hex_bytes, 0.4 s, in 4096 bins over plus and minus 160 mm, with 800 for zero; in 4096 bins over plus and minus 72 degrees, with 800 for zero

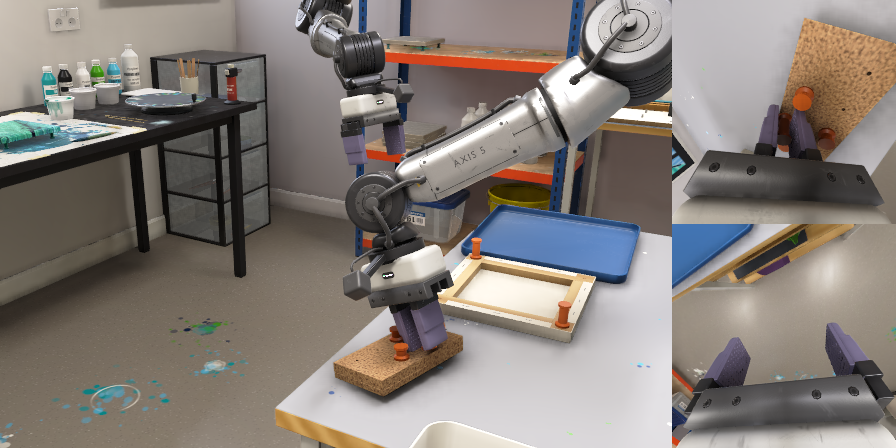R 75 304 1218, 19 97 -18, -69 0 -72, 94. L 110 416 751, 32 90 -31, -65 44 62, 16. Base. Camera 462, 0 34 94, 100 0 0

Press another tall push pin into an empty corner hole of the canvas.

8008008008008008000008037DB7367CF7FA80DFFF802804800
